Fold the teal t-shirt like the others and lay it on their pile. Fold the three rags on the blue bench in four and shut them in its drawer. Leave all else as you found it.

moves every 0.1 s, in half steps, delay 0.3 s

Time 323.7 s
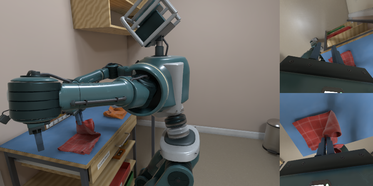C515 R420597458505599515529484594005e457537513 L405588390500600499445500584034e449522329

R488546462506500500500
R492548467506500498500
R492548475506500498500
R495544483
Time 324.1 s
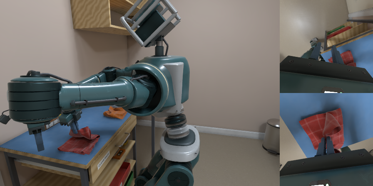C515 R417606447507598521528478593005e456541498 L405588390500600500445500584034e449522329

R497536489
R498526494
R499514498
hold
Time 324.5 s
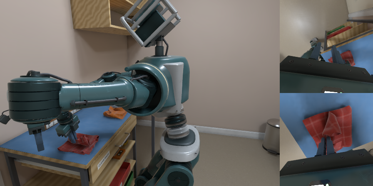C515 R416615442508597524528475593005e457546487 L405588390500600500445500584034e449522329

R500500500
hold
R500500500502500499510
R500500500500500500503
R499502498500500500511
R497502497496500501500
